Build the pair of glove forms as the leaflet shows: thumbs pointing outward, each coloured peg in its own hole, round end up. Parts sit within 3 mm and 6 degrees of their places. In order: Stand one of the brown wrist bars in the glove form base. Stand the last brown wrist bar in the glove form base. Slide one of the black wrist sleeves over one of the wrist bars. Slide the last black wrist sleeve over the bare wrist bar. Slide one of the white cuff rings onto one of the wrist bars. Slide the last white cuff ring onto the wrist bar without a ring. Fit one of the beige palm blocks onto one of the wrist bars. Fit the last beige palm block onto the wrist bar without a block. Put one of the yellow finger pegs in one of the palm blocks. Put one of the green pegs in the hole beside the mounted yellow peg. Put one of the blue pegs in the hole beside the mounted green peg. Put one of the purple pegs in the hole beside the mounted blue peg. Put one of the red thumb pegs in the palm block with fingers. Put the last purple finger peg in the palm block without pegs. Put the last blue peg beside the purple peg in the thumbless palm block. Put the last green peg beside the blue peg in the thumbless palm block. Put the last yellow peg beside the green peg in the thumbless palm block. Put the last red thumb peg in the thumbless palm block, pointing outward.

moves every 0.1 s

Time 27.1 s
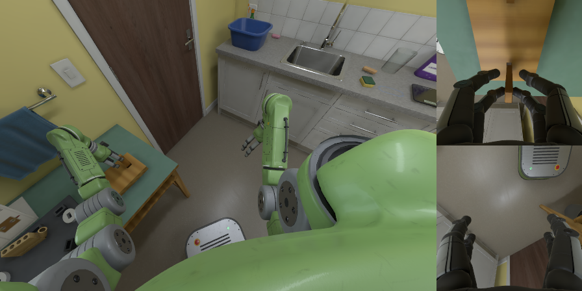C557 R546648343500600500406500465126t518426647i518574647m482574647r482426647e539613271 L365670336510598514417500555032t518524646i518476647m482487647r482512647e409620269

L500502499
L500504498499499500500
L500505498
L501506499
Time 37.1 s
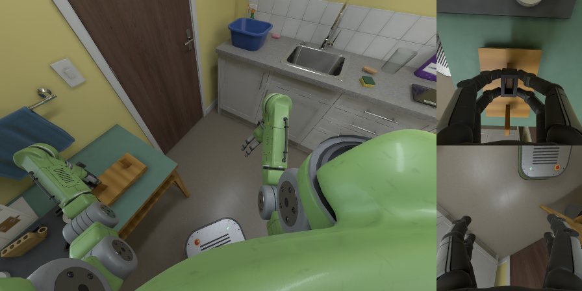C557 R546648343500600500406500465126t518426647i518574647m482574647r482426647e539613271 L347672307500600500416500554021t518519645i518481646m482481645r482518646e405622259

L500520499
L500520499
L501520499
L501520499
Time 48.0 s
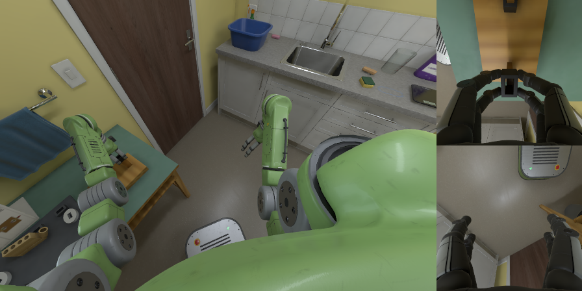C557 R546649343500600500406500465126t518426647i518574647m482574647r482426647e539614271 L368668339500600500417500556021t518519646i518481646m482482646r482519646e411615276

L500507500
L500512499501500501500
L501518499
L501521499
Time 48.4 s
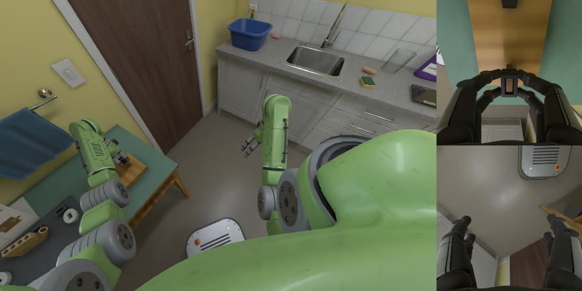C557 R546649343500600500406500465126t518426647i518574647m482574647r482426647e539615271 L368674339499600500417499556021t518519646i518481646m482482646r482519646e412617275

L501520499
L501520498500500500500
L501520499
L500520499
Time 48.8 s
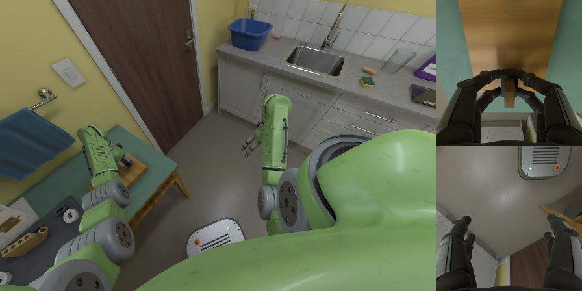C557 R546649343500600500406500465126t518426647i518574647m482574647r482426647e539614271 L368684339500600500417500556021t518519646i518481646m482482646r482519646e412619275

L500519499
L501511499
L501502499
hold
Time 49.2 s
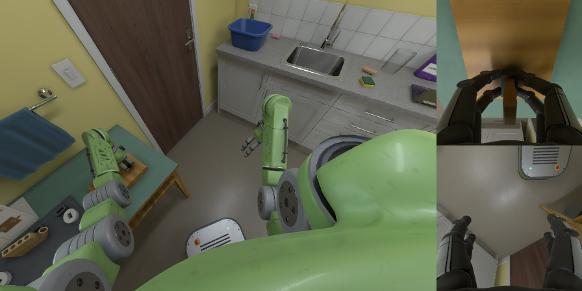C557 R546649343500600500406500465126t518426647i518574647m482574647r482426647e539614271 L368688339500600500417500556021t518519646i518481646m482482646r482519646e412619275

L500499499
Lt500484493i500524489m500524489r500476489
Lt500494498i500509497m500509497r500491497
Lt500501500i500499500m500499500r500501500
Lt500501500i500499500m500499500r500501500
Lt500502500i500499500m500499500r500501500
Lt500502500i500498500m500499500r500502500
Lt500505500i500495500m500494500r500505500
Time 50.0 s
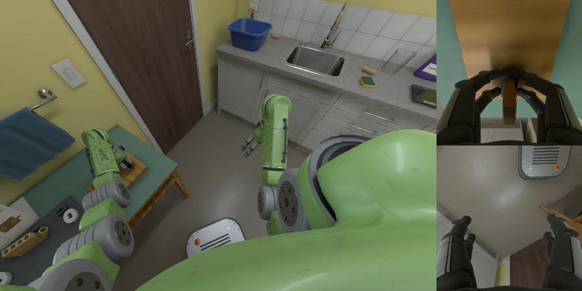C557 R546649343500600500406500465126t518426647i518574647m482574647r482426647e539614271 L368688339499600500417499556028t518522646i518478646m482479646r482522646e412619275

Lt500511500i500489500m500488500r500511500
Lt500515500i500485500m500484500r500515500
Li500488500r500512500
hold
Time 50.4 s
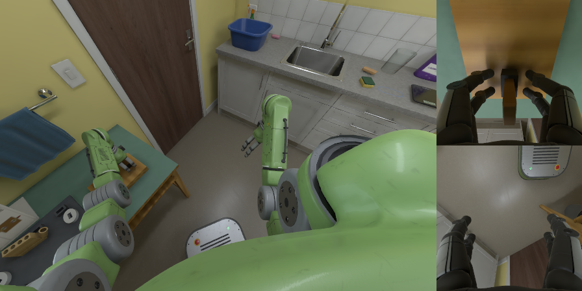C557 R546649343500600500406500465126t518426647i518574647m482574647r482426647e539614271 L368688339499600500417499556053t518535646i518466646m482466646r482534646e412620275

Lt500502500m500497500
Li500498500
Lr500501500
L501498499
L501490499t500501500
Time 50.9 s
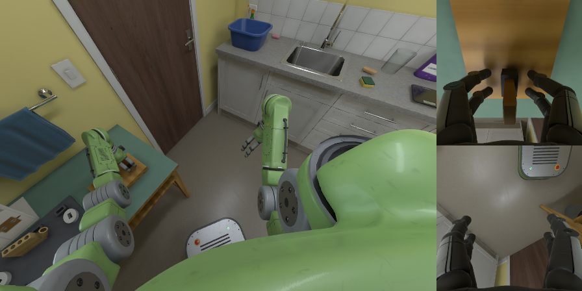C557 R546649343500600500406500465126t518426647i518574647m482574647r482426647e539614271 L368688339499600500417499556061t518538646i518461646m482462646r482539646e412620275

L500480499
L501469499
L500463498
L499467497500499500500
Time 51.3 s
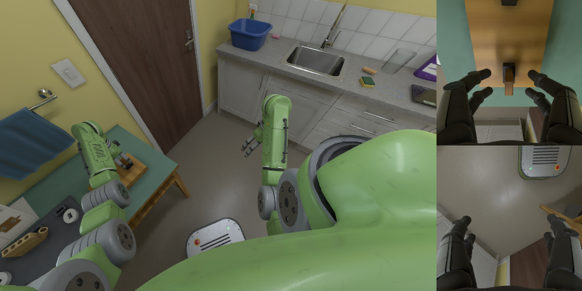C557 R546649343500600500406500465126t518426647i518574647m482574647r482426647e539614271 L368675339499600501417499556062t518539646i518461646m482461646r482539646e412618275

L496476493499497499500
L488485484499493499500
L480492475500488500500
L476495470500484500500
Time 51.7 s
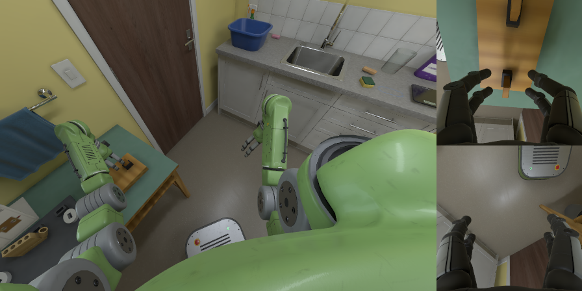C557 R546649343500600500406500465126t518426647i518574647m482574647r482426647e539614271 L362669332499600501411499545062t518539646i518461646m482461646r482539646e410618272

L475495469500482500500
L476496469499481500500
L477497470499481500500
L478497473500482500500
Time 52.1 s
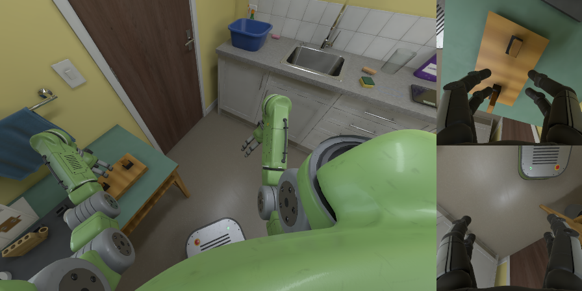C557 R546649343500600500406500465126t518426647i518574647m482574647r482426647e540615271 L351668319499600500402499518062t518539646i518461646m482461646r482539646e406619266

L478497473500482500500
L479497473499481500500
L480497473499481500500
L480498474500482500500
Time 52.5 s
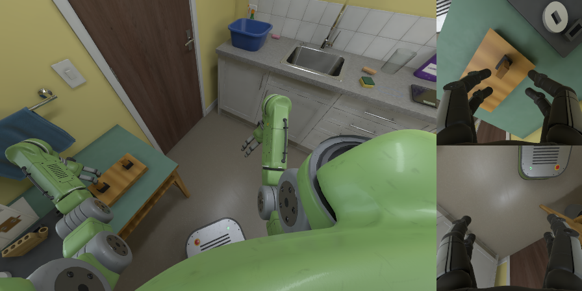C557 R546649343500600500406500465126t518426647i518574647m482574647r482426647e540615271 L342667308500600500400500491062t518539646i518461646m482461646r482539646e402619261

L480498474500482500500
L479498474500481500500
L479500473500481500500
L479502472500482500500
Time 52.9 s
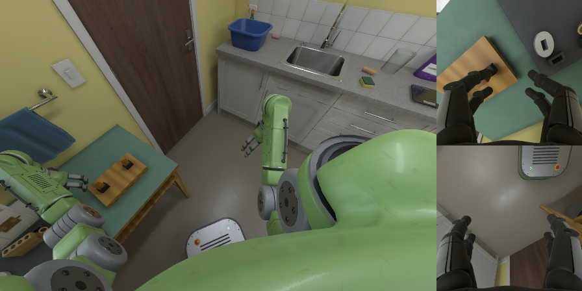C557 R546649343500600500406500465126t518426647i518574647m482574647r482426647e540615271 L333667297500600500407500463062t518539646i518461646m482461646r482539646e397619257

L478503472500482501500
L478505472500482501500
L477508471500481500500
L477514470500482500500
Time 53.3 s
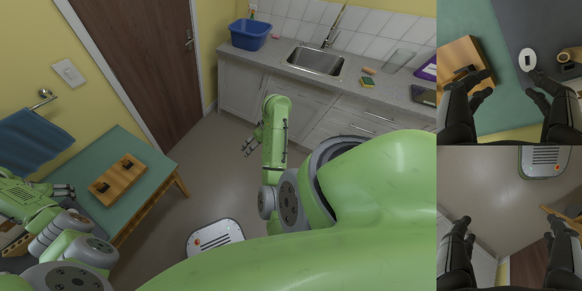C557 R546649343500600500406500465126t518426647i518574647m482574647r482426647e540615272 L322671285500600500420500439062t518539646i518461646m482461646r482539646e392618252

L477521470499484501500
L481528475500487501500
L487532482500491501500
L493529490500496501500
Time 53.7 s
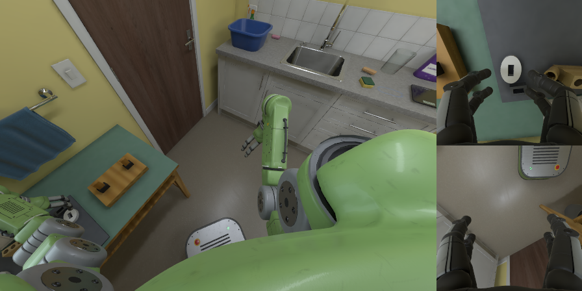C557 R546649343500600500406500465126t518426647i518574647m482574647r482426647e540615272 L315683276501600499432500427062t518539646i518461646m482461646r482539646e387617248

L498522496500498501500
L500512499
hold
hold
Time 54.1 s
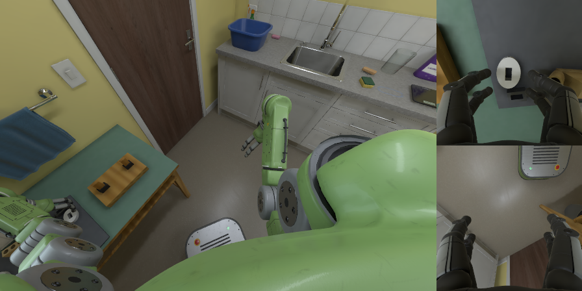C557 R546649343500600500406500465126t518426647i518574647m482574647r482426647e540615272 L314688275500600500433500426062t518539646i518461646m482461646r482539646e386617248

hold
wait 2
L502499500
hold
L502498500
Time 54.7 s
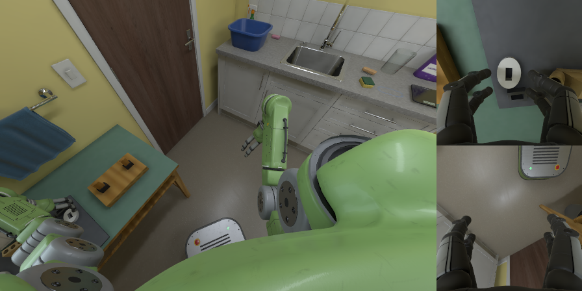C557 R546649343500600500406500465126t518426647i518574647m482574647r482426647e540615272 L314688275500600500433500426062t518539646i518461646m482461646r482539646e386617248

hold
hold
hold
L502505499e500507500
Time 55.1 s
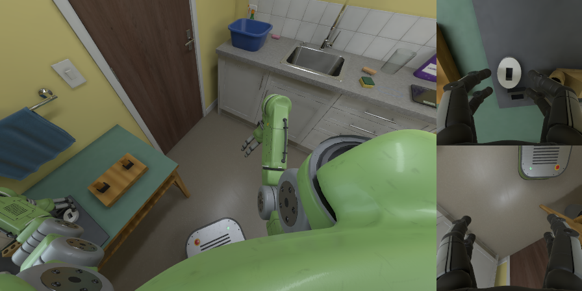C557 R546649343500600500406500465126t518426647i518574647m482574647r482426647e540614272 L314688275500600500433500426062t518539646i518461646m482461646r482539646e386617248

L502511499500501500500
L502515498
L501515498
L502515498500501500500
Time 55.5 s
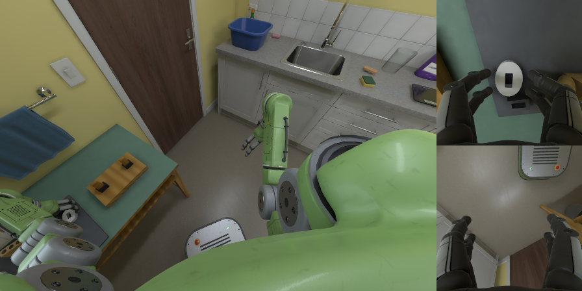C557 R546648343500600500406500465126t518426647i518574647m482574647r482426647e540613272 L315694275500600499432500427062t518539646i518461646m482461646r482539646e386617248

L502512499
L501506499
L501501500
L501499500
hold
